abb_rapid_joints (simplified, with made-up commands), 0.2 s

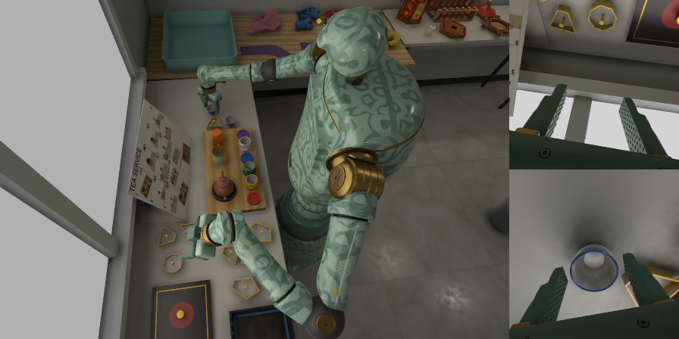R joints 38 33 -25 55 71 -99 -27, 499 -423 39, 0 0 -100, -83 56 0, 64. L joints 24 66 -27 128 65 -86 73, 468 334 271, 64 0 -77, 0 100 -1, 60. Torso joints 415. Base. Camera 298 578 1095, -2 -53 -85, -100 -3 4
T_ROB_R: MoveAbsJ [37.9,32.7,-24.6,55.5,71.0,-99.5,-26.6], v10, fine, tool0;
T_ROB_R: g_MoveTo 64.2;
T_ROB_L: MoveAbsJ [23.5,65.6,-26.7,128.2,64.8,-85.7,73.3], v10, fine, tool0;
T_ROB_L: g_MoveTo 60.3;
Set_torso [414.7];
Set_base [0.0,0.0,0.0];

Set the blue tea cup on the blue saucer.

T_ROB_R: MoveAbsJ [38.2,32.1,-25.0,53.6,69.8,-97.5,-28.0], v40, fine, tool0;
Set_base [0.1,0.2,0.0];
